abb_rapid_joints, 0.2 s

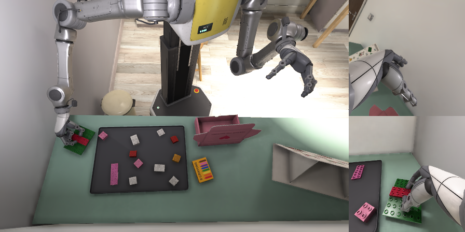R joints -57 56 12 84 -23 10 136, 188 -739 31, 42 29 -86, 53 -85 -2, 13, tips 16 30 122, 19 71 125, 7 49 67, -11 47 60. L joints 20 -6 2 144 -162 81 -112, 525 15 440, 47 -86 -20, -88 -46 -10, 104, tips 9 10 133, 25 -112 135, 6 -113 135, -11 -113 131. Torso joints 778. Base. Camera 677 -520 943, -38 25 -89, 47 88 5
T_ROB_R: MoveAbsJ [-56.7,56.0,11.6,84.1,-23.1,10.4,135.9], vmax, fine, tool0;
T_ROB_R: g_MoveTo 13.3;
T_ROB_R: Set_thumb [16.3,30.4,122.4];
T_ROB_R: Set_index [18.5,70.6,124.9];
T_ROB_R: Set_middle [6.8,49.3,66.9];
T_ROB_R: Set_ring [-10.7,46.9,59.8];
T_ROB_L: MoveAbsJ [20.2,-6.5,2.4,143.8,-161.8,81.4,-112.4], vmax, fine, tool0;
T_ROB_L: g_MoveTo 103.7;
T_ROB_L: Set_thumb [8.8,9.9,133.1];
T_ROB_L: Set_index [24.9,-112.5,134.8];
T_ROB_L: Set_middle [6.5,-112.5,135.3];
T_ROB_L: Set_ring [-11.4,-113.3,131.3];
Set_torso [778.4];
Set_base [0.0,0.0,0.0];

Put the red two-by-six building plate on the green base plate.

T_ROB_R: MoveAbsJ [-55.1,53.4,12.5,83.0,-24.0,11.5,134.5], vmax, fine, tool0;
T_ROB_R: g_MoveTo 0.0;
T_ROB_R: Set_thumb [16.9,42.6,118.4];
T_ROB_R: Set_index [20.4,57.5,119.0];
T_ROB_R: Set_middle [6.8,48.9,67.3];
T_ROB_R: Set_ring [-10.7,46.9,60.4];
Set_base [0.1,-0.2,0.0];
